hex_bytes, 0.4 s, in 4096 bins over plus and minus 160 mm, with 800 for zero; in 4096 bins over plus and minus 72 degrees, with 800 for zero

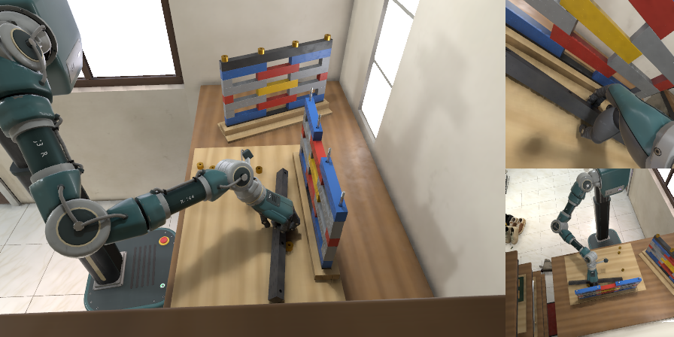R 51 711 517, 0 100 0, 99 0 -10, 37, tips 15 21 124, 24 74 125, 6 73 125, -10 40 66, -22 39 59. Base. Camera 743, -1 70 72, 100 2 0

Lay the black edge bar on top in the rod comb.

8007E7809800800800A7680180D8008007E78008007ED7FA804804803810800802800800800
